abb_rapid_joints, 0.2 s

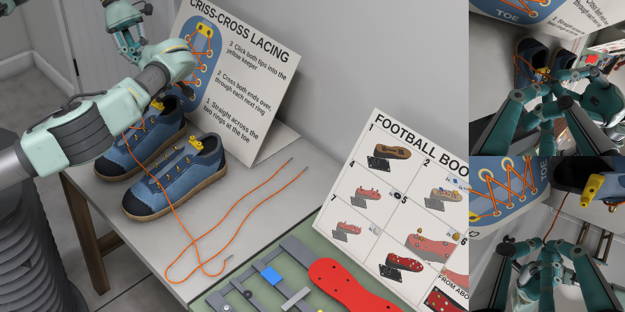R joints 109 1 -112 58 -27 60 4, 559 200 200, -12 81 -57, -99 -15 0, 5, tips 0 -17 146, 6 3 145, -6 3 145. L joints 101 58 -81 97 -87 83 -4, 539 218 200, 25 -61 -75, 87 -19 45, 8, tips 0 -28 100, 4 -1 145, -4 -1 144. Torso joints 203. Base. Camera 460 -954 1000, 18 69 -70, 97 -26 0
T_ROB_R: MoveAbsJ [109.3,0.9,-112.3,58.0,-27.2,59.8,4.4], vmax, fine, tool0;
T_ROB_R: g_MoveTo 4.7;
T_ROB_R: Set_thumb [0.0,-17.5,146.3];
T_ROB_R: Set_index [6.2,3.0,144.7];
T_ROB_R: Set_middle [-6.3,2.5,144.5];
T_ROB_L: MoveAbsJ [100.6,57.8,-80.6,96.9,-87.4,83.0,-4.1], vmax, fine, tool0;
T_ROB_L: g_MoveTo 8.4;
T_ROB_L: Set_thumb [0.0,-27.7,99.6];
T_ROB_L: Set_index [4.4,-1.2,144.6];
T_ROB_L: Set_middle [-4.2,-1.2,144.5];
Set_torso [202.8];
Set_base [0.0,0.0,0.0];

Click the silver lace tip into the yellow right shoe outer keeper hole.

T_ROB_R: g_MoveTo 3.7;
T_ROB_R: Set_thumb [0.0,-17.6,146.3];
T_ROB_R: Set_index [-6.8,-4.0,136.7];
T_ROB_R: Set_middle [5.7,-1.5,138.5];
T_ROB_L: g_MoveTo 14.3;
T_ROB_L: Set_thumb [0.0,-27.7,99.7];
T_ROB_L: Set_index [-9.0,-1.2,137.8];
T_ROB_L: Set_middle [8.7,0.8,136.9];
Set_base [0.0,-0.2,0.0];
